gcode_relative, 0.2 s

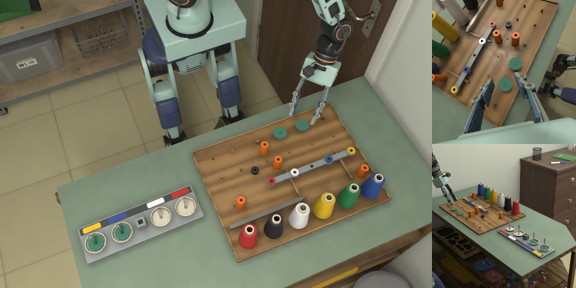R 407 224 86, 29 -35 -89, -76 -65 0, 56. Base. Camera 993 -283 1221, -45 17 -87, 38 93 -2

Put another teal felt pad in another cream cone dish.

G91 G1 X-0.7 Y5.9 Z-14.6 A0.1 B0.0 C0.2 S55.8
